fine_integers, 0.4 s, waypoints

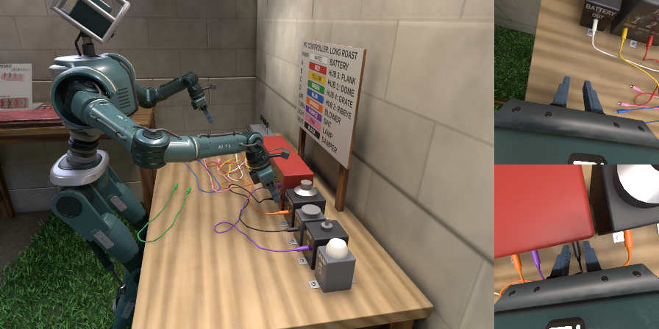R 607 -339 51, 41 0 -91, -1 -100 0, 26. L 450 307 131, 41 -1 -91, -1 -100 1, 26. Base. Camera 342 -1267 579, 17 90 -40, 98 -18 1
60740,-33873,5072,-30704,112,-6519,2563,44992,30699,13115,30638,-146,6592,2566,0,0,0

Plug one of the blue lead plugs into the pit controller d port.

59496,-33611,6656,-30784,225,-6422,1663,44984,30701,13121,30636,-146,6594,2566,1,-1,0
